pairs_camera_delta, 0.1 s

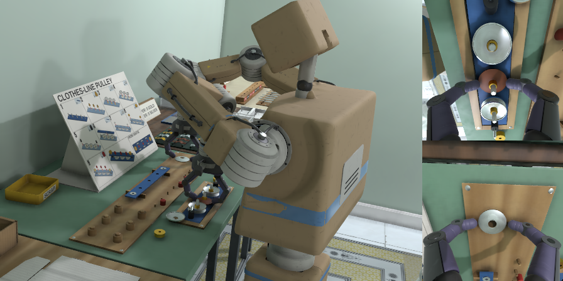R -99 65 1733, -9 94 32, 94 19 -27, 52, tips 0 -34 132, 0 34 132. L -19 175 1436, -10 94 33, -95 -19 26, 43, tips 0 30 130, 0 -29 130. Base. Camera 635, 9 -94 -32

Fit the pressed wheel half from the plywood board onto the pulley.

R: position x=+0 y=+4 z=+0 rotation rx=-0.1 ry=+0.0 rz=-0.1 grip=+1 thumb thumb_x=+0 thumb_y=+0 thumb_z=+1 index index_x=+0 index_y=+0 index_z=+2 | L: position x=+1 y=-8 z=-3 rotation rx=-0.1 ry=+0.1 rz=-0.1 grip=-10 thumb thumb_x=+0 thumb_y=-4 thumb_z=-1 index index_x=+0 index_y=+6 index_z=-1 | base forward=+0 left=+0 turn_left=+0.0
